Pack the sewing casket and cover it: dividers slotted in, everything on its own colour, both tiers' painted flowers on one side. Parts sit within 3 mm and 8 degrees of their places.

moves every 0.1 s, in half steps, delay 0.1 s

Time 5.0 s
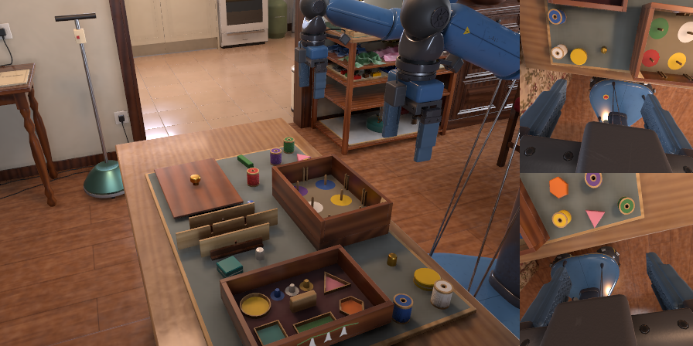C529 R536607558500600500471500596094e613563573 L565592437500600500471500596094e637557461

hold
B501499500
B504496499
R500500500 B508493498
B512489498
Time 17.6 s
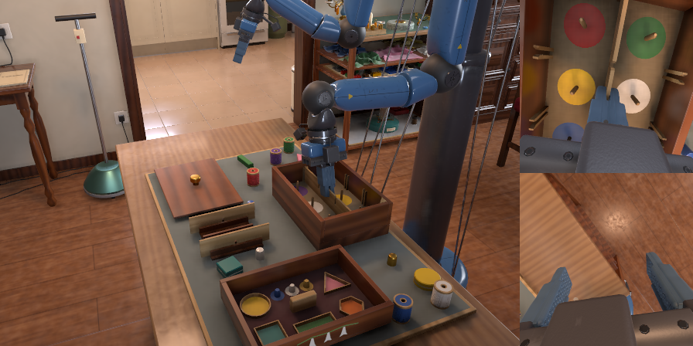C529 R483604637466594504510500599094e574583627 L539646482510596475407500464003e609584520

L500500500
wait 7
L500500500500500500511
hold
hold
hold
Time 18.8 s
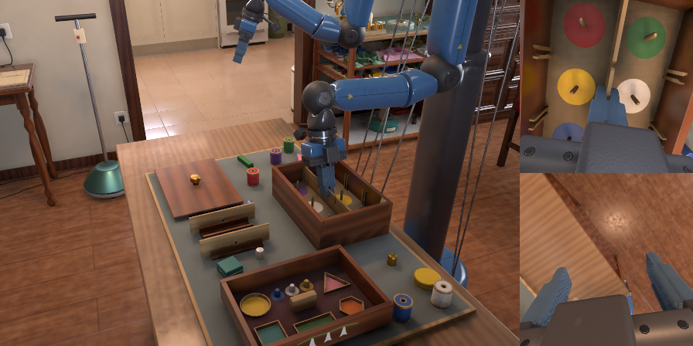C529 R483604637466594504510500599094e574583627 L539646482510596475407500464003e609584520

hold
hold
L500494500
L502480501
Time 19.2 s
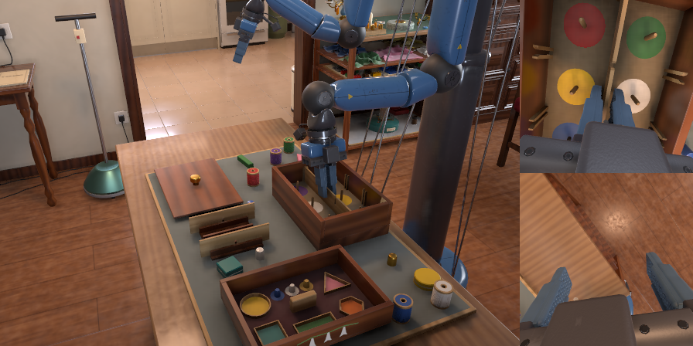C529 R483604637467594504510500599094e574583627 L539646482510596475407500464014e609584520

L502464501
L496450499502504501500
L487446496504512501508
L467458493504526501500
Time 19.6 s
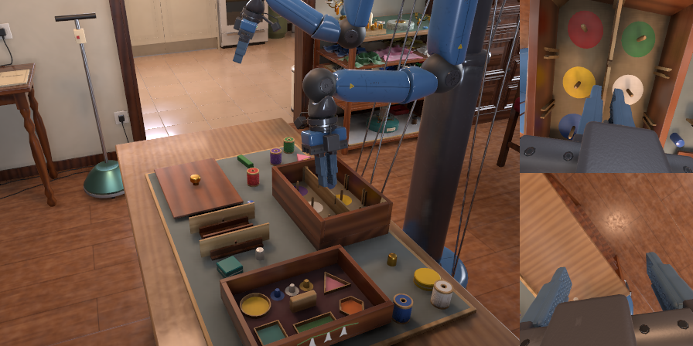C529 R483604637466594504510500599094e574583627 L538637482509597475406500466014e610584520

L446472491506540502500
L432482489508550500500
L425488487511558499500
L423490487511560499500
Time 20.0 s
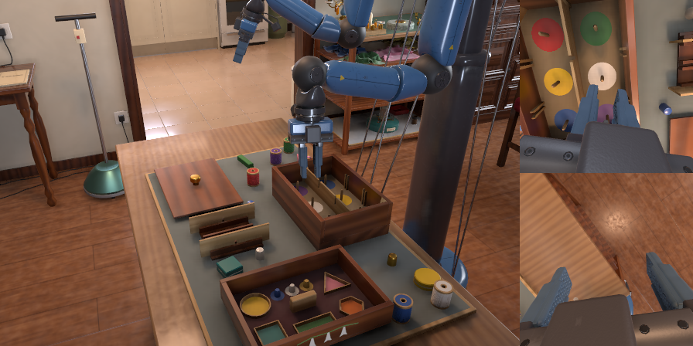C529 R483604637466594504510500599094e574583627 L526631480501598479400501499022e602584518

L425494487511560499500
L427502488511560499500
L427510488509560496500
L427518488508560494500
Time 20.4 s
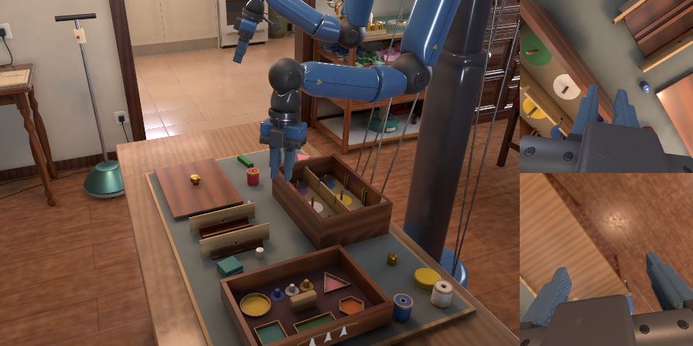C529 R483604637466594504510500599094e574583627 L509631477495599489410500544022e588581513

L429524488508560494500
L430528489508558494500
L435530488506556493500
L444528491505548495500
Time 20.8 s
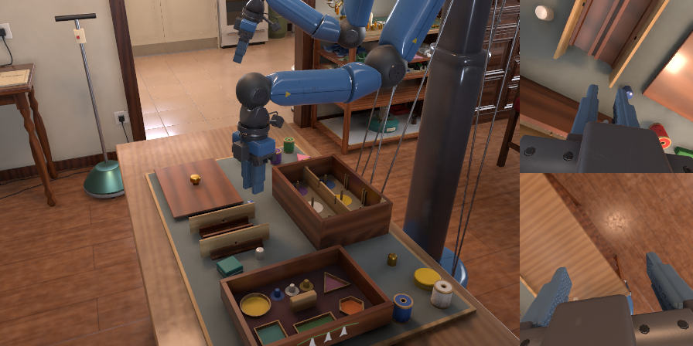C529 R482604637466594504510500599094e574583627 L493637475497600497439501579022e571575506

L456522494503538497500
L471516494501526496500
L482510497501516498500
L492504498500508500500
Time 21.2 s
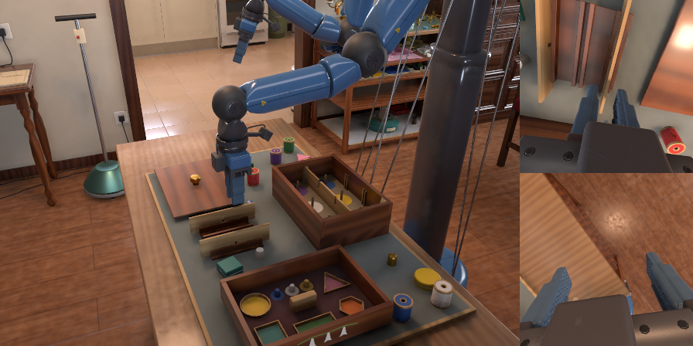C529 R482604636467594504510500599094e574583627 L484642473500600500461501592022e558566501

hold
hold
hold
L501514502
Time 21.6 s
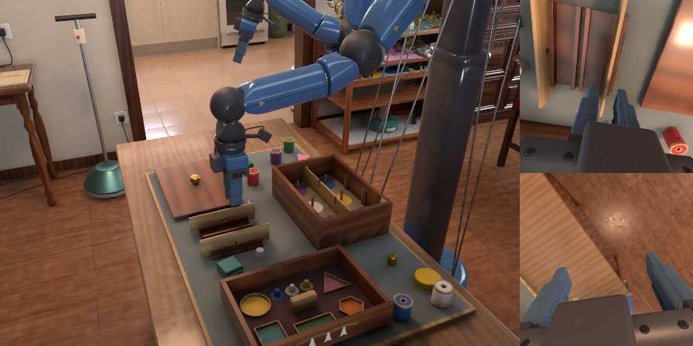C529 R483604637466594504510500599094e574583627 L483642473500600499464501593022e556565501

L501528502502500501500
L500536500
L500536500
L502528501
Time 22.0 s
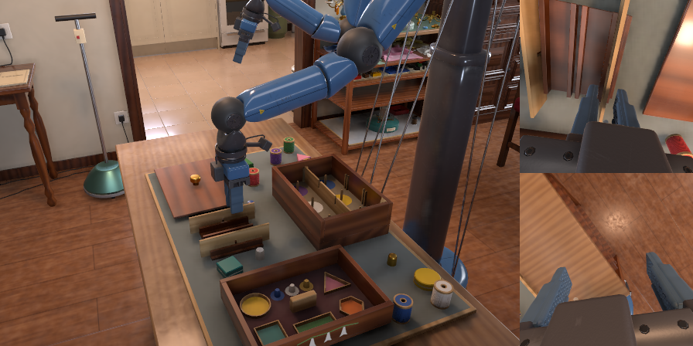C529 R483604637466594504510500599094e574583627 L483649473500600500464500593022e554564500

L500518500
hold
hold
L500500500
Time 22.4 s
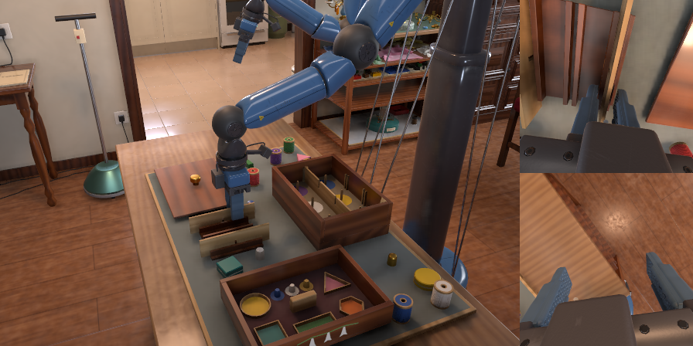C529 R483604637466594504510500599094e574583627 L483652473500600500464500593022e552562499

L500500500500500500478
hold
hold
hold
hold
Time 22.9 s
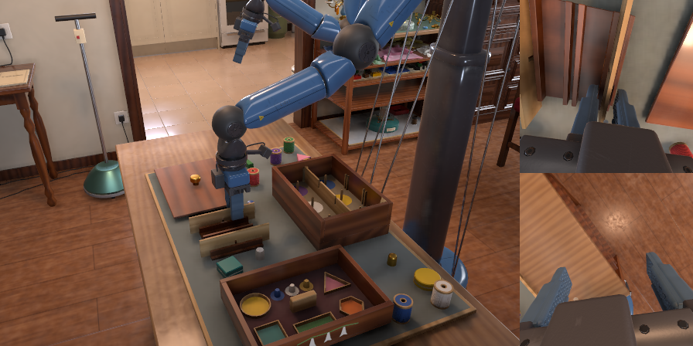C529 R483604637467594504510500599094e574583627 L483652473500600500464500593022e552562499

hold
hold
hold
L500480500
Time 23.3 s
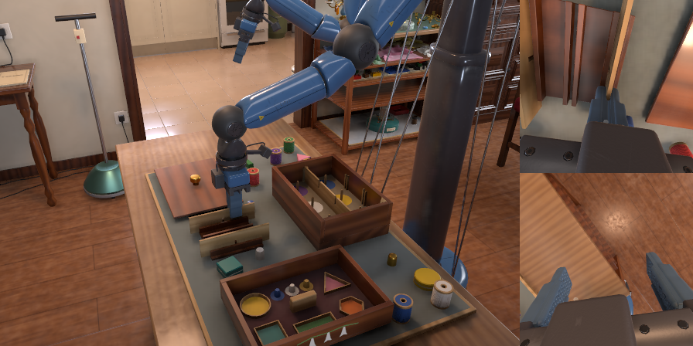C529 R483604637467594504510500599094e574583627 L483652473500600500464500593003e552562499

L504460501
L516444500
L531430500
L553426502499500502500
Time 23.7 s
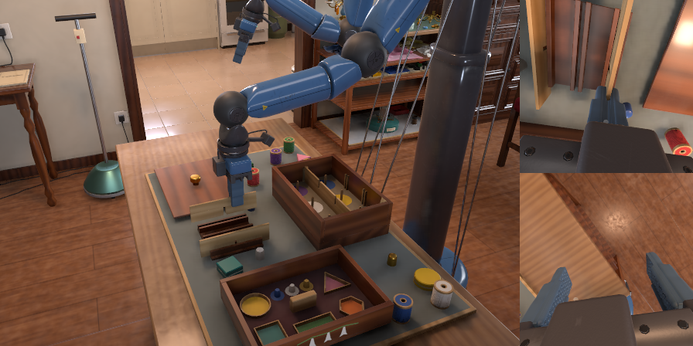C529 R482604637467594504510500599094e574583627 L485642473500600500464500593003e557566501

L572428503
L582436504
L588446504500500500500
L596468506499500502500
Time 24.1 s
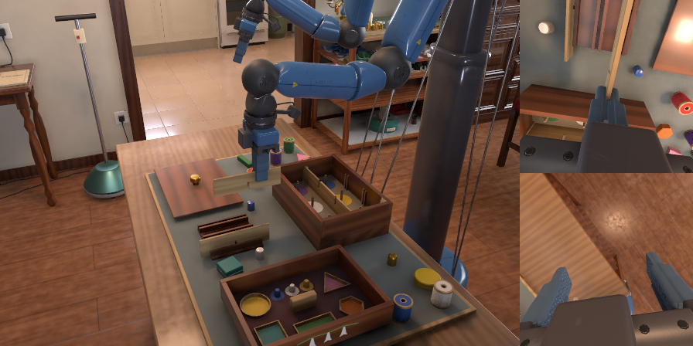C529 R483604637467594504510500599094e574583627 L501627474498600500464500593003e573576505

L602488506
L605502504498500501500
L605508504
L605514504499500502500
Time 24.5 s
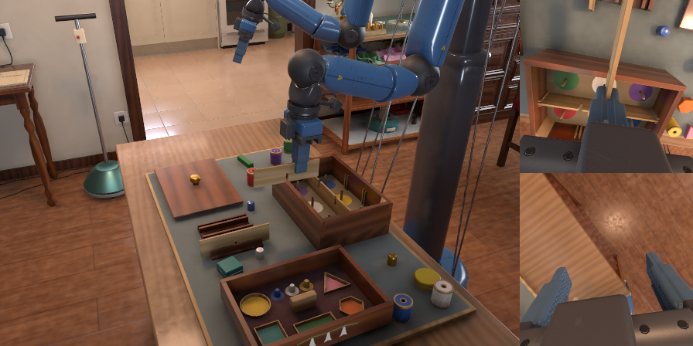C529 R482604636467594504510500599094e574583627 L524624475496600498464500593003e593582512

L598516505
L584516505
L567516504498500499500
L547514503
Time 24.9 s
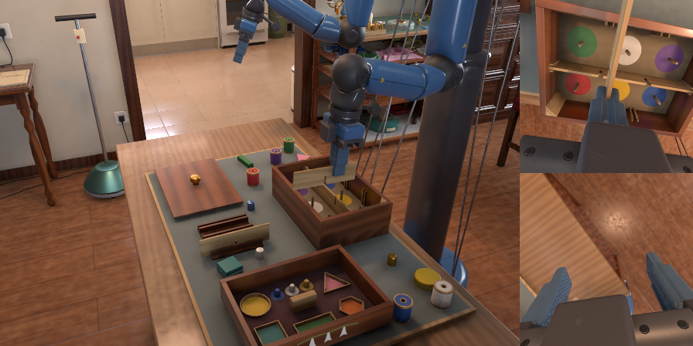C529 R483604637466594504510500599094e574583627 L544628476495600498464499593003e610584521

L529508502500500500500
L515504500
hold
hold
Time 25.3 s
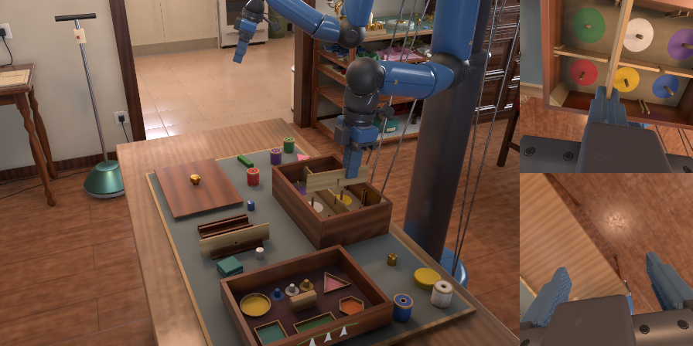C529 R483604637466594504510500599094e574583627 L550629476494600498464500593003e615583526

L498504499498498499500
L498510499
L500512500
L500512500
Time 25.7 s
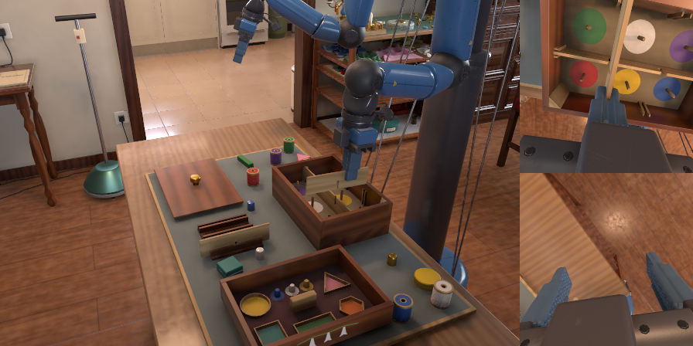C529 R483604637466594504510500599094e574583627 L550631476495600497463501593003e616583526

L502510501
L504506501
L504504501501500498500
L502504501504500495500
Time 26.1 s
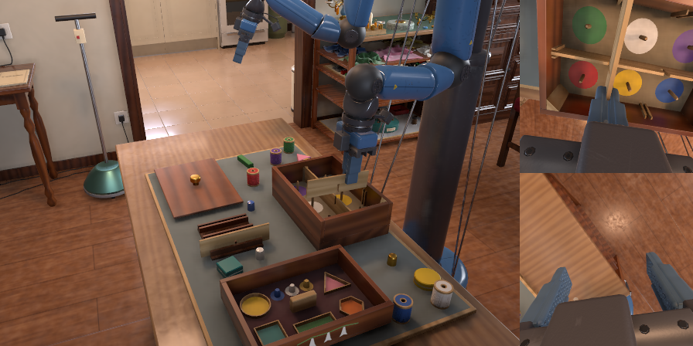C529 R483604636466594504510500599094e574583627 L550633476495600497463501593003e616583526

L498504499504500493500
L498504499502500492500
L498508499501500496500
L500514500
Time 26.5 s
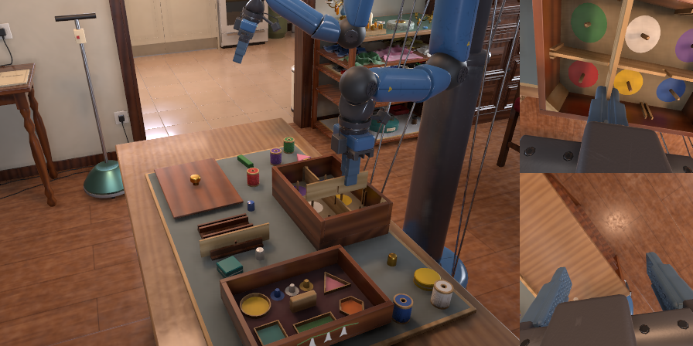C529 R482604636467594504510500599094e574583627 L550634476500600499463501593003e614584524

L500516500
L500518500
L500524500
L500528500
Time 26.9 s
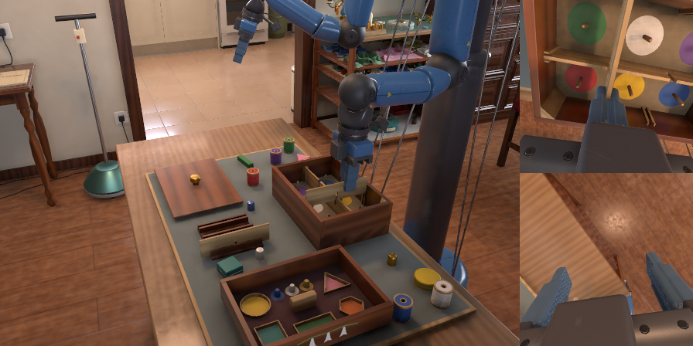C529 R483604637466594504510500599094e574583627 L550638476500600500463500593003e614584524

L500530500
L500528500
L502522501
L500516500
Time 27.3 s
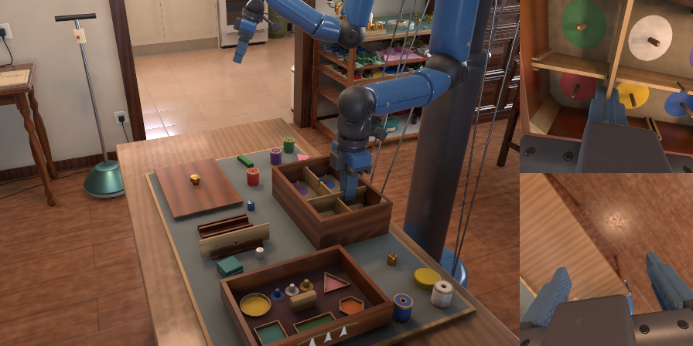C529 R483604637467594504510500599094e574583627 L550645476500600500463500593003e614584524

L500510500
L500506500
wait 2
L500500500
hold
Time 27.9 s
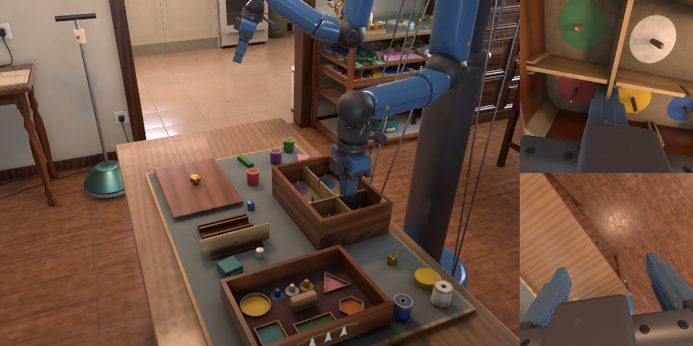C529 R483604637466594504510500599094e574583627 L550647476500600500463500593003e614584524

hold
hold
L500500500500500500511
hold
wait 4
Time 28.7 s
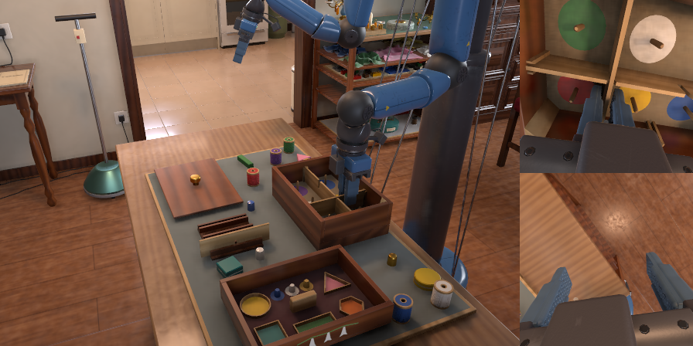C529 R483604637466594504510500599094e574583627 L550647476500600500463500593014e614584524

L500492500
L500478500
L501462498
L495448496
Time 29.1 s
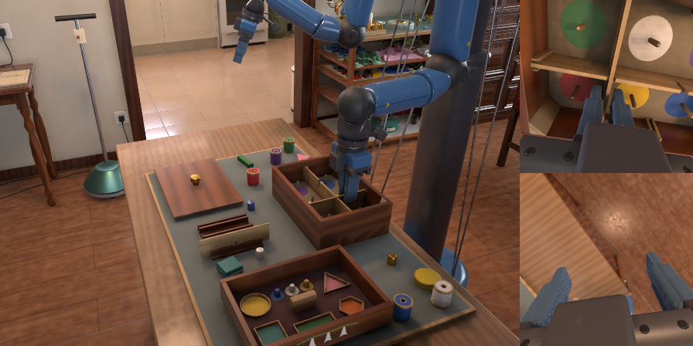C529 R483604637466594504510500599094e574583627 L550643476500600500463500593014e614584524

L479446492499500502508
L453458481
L431470470499500504500
L415478464498500506500
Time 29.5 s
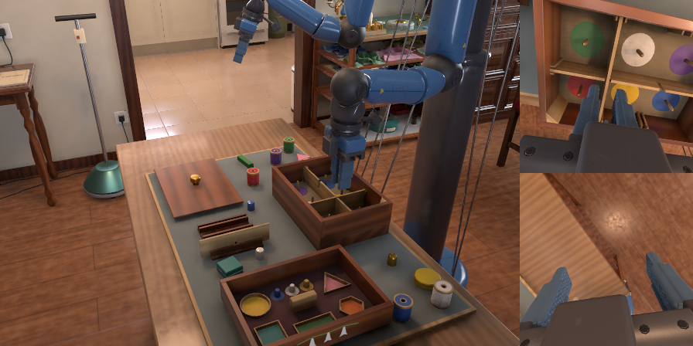C529 R483604637466594504510500599094e574583627 L542633473498600499463500593022e609584521

L407484462498500506500
L407490462498500506500
L407498462496500507500
L409510462496500507500
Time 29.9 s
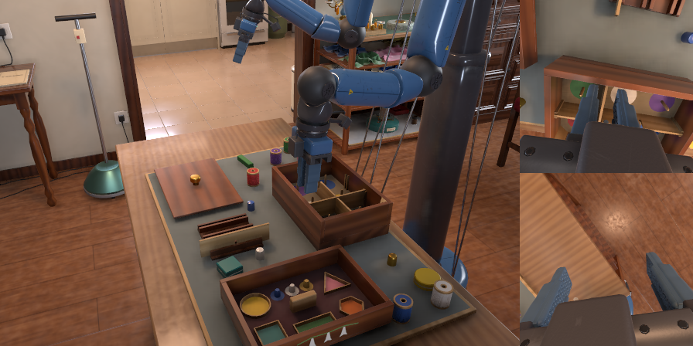C529 R482604636467594504510500599094e574583627 L522630464494600498463500593022e594582510

L411520463498500508500
L413530463498500508500
L422534468496500505500
L437532474496500505500
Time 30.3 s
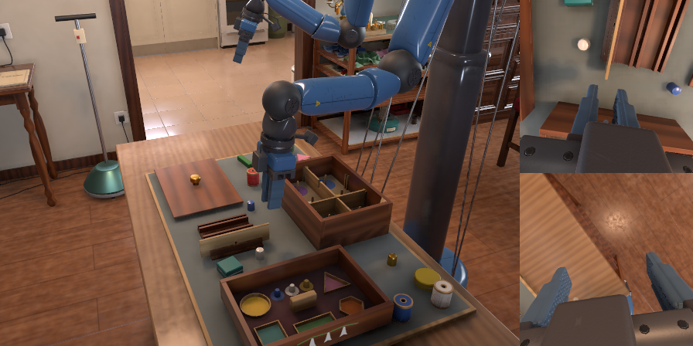C529 R483604637466594504510500599094e574583627 L502636456490599496463500593022e578577501

L452526478498500506500
L469518485
L483510493
L492504498
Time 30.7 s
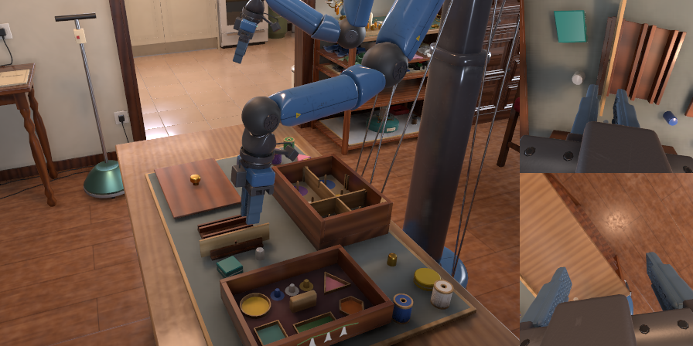C529 R482604636467594504510500599094e574583627 L492641452487599495463500593022e568571496

hold
hold
L502514501
L502530501
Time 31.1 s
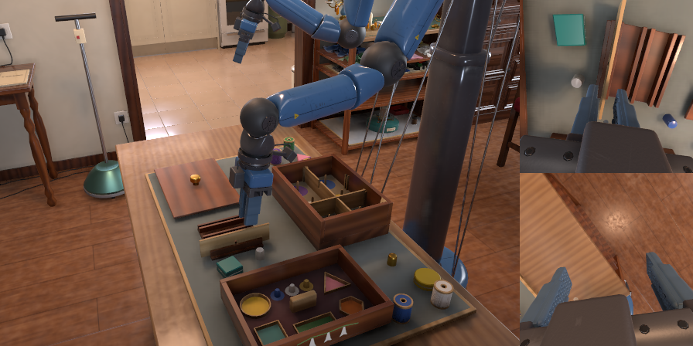C529 R483604637466594504510500599094e574583627 L492641452487599495463500593022e567570496

L502538501
L500538500
L500530500
L500520500
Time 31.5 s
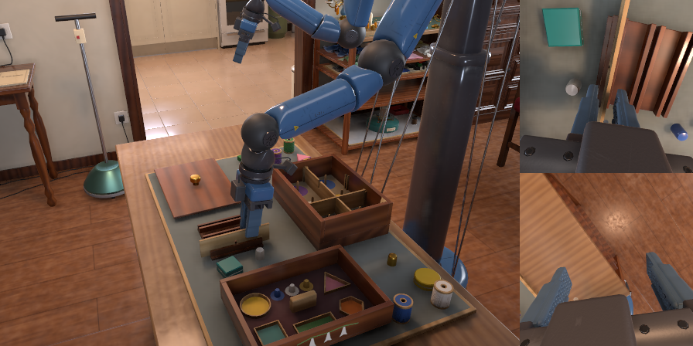C529 R483604636466594504510500599094e574583627 L492650452487599495463500593022e566569495

hold
hold
L500498500499500502478
hold
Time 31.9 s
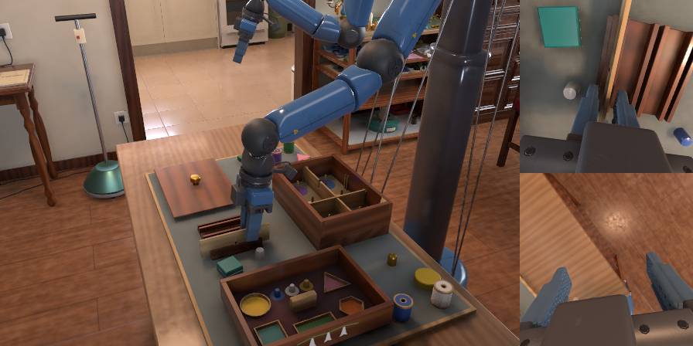C529 R483604637466594504510500599094e574583627 L492652452487599495463500593022e565569494

L501500498500500500500
hold
L500500500
hold
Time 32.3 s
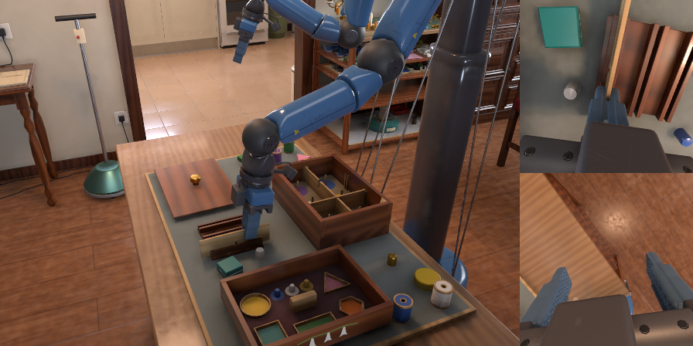C529 R483604637466594504510500599094e574583627 L492652452487599495463500593003e565569494

hold
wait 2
L502480501
L503460503
L512442510
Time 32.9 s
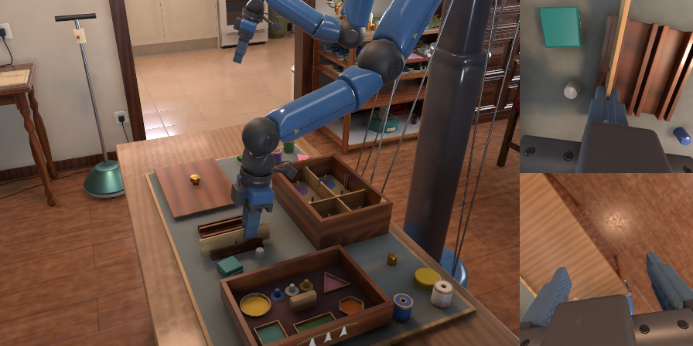C529 R482604636467594504510500599094e574583627 L492650452486599495463500593003e566569495

L522428519
L540426534500500500500
L555430547499500502500
L562438553
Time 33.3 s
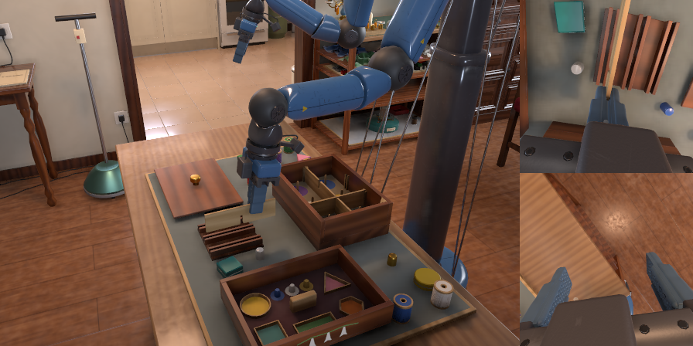C529 R482604636467594504510500599094e574583627 L497635456486599494463500593003e574575500

L565446556
L572466562499500502500
L577488565
L581502568499502502500
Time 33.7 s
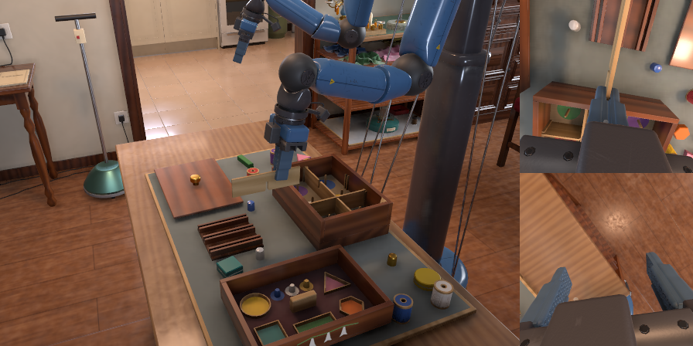C529 R483604637467594504510500599094e574583627 L512624469484598493463500593003e590582510

L581508568
L579514568499500502500
L576518563
L566518554499500502500
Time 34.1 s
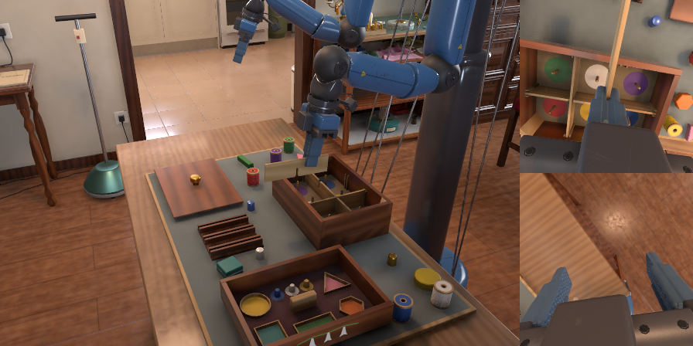C529 R483604637467594504510500599094e574583627 L529625484482598493463500593003e610584521

L550516543
L535514531
L522510519
L510504509
